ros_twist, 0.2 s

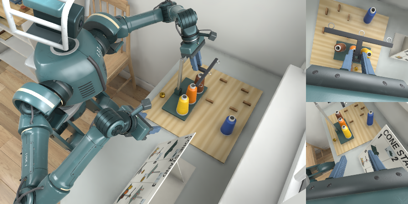R 413 -109 1065, 27 61 -75, 91 -41 -1, 60. L 469 239 1029, 35 -7 -93, -18 -98 1, 23. Base. Camera 600 -490 1770, -24 53 -81, 91 41 -1

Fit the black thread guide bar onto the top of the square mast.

right_twist: {linear: {x: 0.000, y: 0.000, z: 0.000}, angular: {x: 0.00, y: 0.00, z: 0.00}}
right_gripper: {position: 0.060}
left_twist: {linear: {x: -0.203, y: -0.037, z: 0.147}, angular: {x: 0.00, y: 0.00, z: 0.00}}
left_gripper: {position: 0.000}
cmd_vel: {linear: {x: 0.000, y: 0.000}, angular: {z: 0.00}}
